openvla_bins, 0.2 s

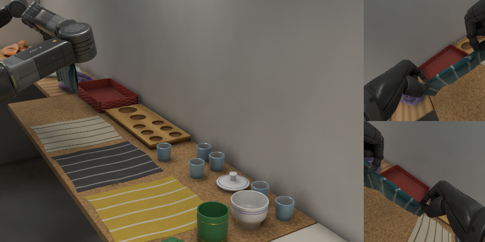R -406 -217 1708, 2 88 48, 82 -29 50, 0, tips 9 40 123, 17 49 124, 6 45 63, -10 43 56, -22 42 51. L -494 -271 1852, 13 94 30, -90 24 -35, 0, tips 16 -39 123, 17 -54 124, 6 -45 63, -10 -43 56, -22 -41 51. Base. Camera 602, 0 -94 -35

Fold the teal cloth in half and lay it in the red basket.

144 120 135 136 131 119 0 128 128 128 128 128 128 128 128 128 128 128 128 128 128 128 144 120 135 133 132 119 0 128 128 128 128 128 128 128 128 128 128 128 128 128 128 128 128 128 128
